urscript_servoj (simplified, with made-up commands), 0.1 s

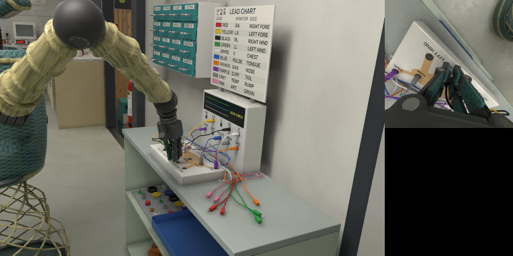R joints 157 53 8 127 -77 -42 19, 612 -368 841, 25 11 -96, -45 89 -1, 11. Torso joints 494. Base. Camera 56 -1498 1328, 47 84 -29, 88 -47 4
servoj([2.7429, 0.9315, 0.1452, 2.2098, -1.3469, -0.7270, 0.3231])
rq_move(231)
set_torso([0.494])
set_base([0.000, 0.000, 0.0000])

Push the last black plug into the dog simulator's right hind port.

servoj([2.7404, 0.9312, 0.1483, 2.2103, -1.3409, -0.7275, 0.3204])
rq_move(254)
set_base([0.000, 0.000, 0.0002])
